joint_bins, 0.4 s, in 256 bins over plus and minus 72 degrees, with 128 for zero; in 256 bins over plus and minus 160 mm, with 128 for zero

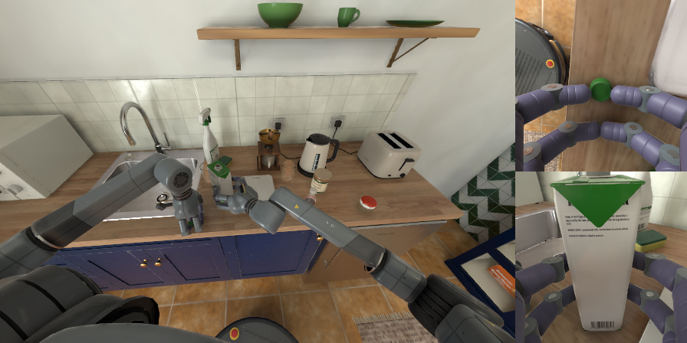R joints 44 22 -71 102 -157 25 -64, 550 296 82, 49 83 -28, 86 -51 0, 51, tips 22 -35 176, 22 35 176, -22 35 176, -22 -36 176. L joints -28 63 20 124 -115 95 51, 409 363 4, 1 0 -100, 87 50 1, 19, tips 22 18 156, 22 -20 156, -22 -8 156, -22 8 157. Torso joints 637. Camera 130 24 610, 71 22 -67, 29 -96 0

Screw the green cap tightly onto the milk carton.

128 128 128 128 128 128 128 62 128 128 128 128 128 128 128 128 128 128 128 128 128 128 128 128 128 128 128 6 128 127 128 128 130 127 128 129 127 128 126 127 128
